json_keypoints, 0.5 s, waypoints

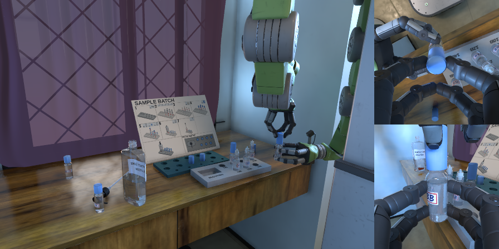R 295 -124 851, 34 94 0, 94 -34 0, 18, tips 18 -16 146, 18 18 146, -18 19 146, -18 -16 146. L 315 -127 928, 0 0 -100, 42 91 0, 17, tips 19 16 146, 18 -17 146, -18 -5 142, -18 6 142. Base. Camera -347 646 1206, 85 -47 -25, -48 -88 1
{"right": {"points": [254.2, -236.8, 850.3, 277.4, -117.6, 850.6, 313.5, -130.8, 850.7], "thumb": [18.3, -15.9, 146.3], "index": [18.4, 18.5, 146.5], "middle": [-18.4, 18.8, 146.2], "ring": [-18.4, -15.8, 146.0]}, "left": {"points": [314.6, -127.1, 1048.2, 322.6, -110.0, 928.3, 306.8, -143.8, 928.2], "thumb": [18.7, 16.1, 146.1], "index": [18.4, -17.1, 145.9], "middle": [-18.4, -5.1, 141.8], "ring": [-18.4, 5.6, 141.6]}, "base": [0.0, 0.0, 0.000]}

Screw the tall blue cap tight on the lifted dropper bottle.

{"right": {"points": [254.3, -237.0, 850.2, 284.3, -120.2, 850.6, 306.7, -128.4, 850.6], "thumb": [18.3, 19.6, 124.6], "index": [18.4, -30.1, 112.7], "middle": [-18.4, -28.8, 113.4], "ring": [-18.4, 29.7, 113.3]}, "left": {"points": [298.5, -137.5, 1047.8, 309.4, -137.6, 927.8, 287.9, -137.7, 927.8], "thumb": [18.7, -15.5, 126.7], "index": [18.4, 27.0, 115.7], "middle": [-18.4, 25.9, 118.6], "ring": [-18.4, -25.0, 118.9]}, "base": [0.1, -0.1, 0.000]}
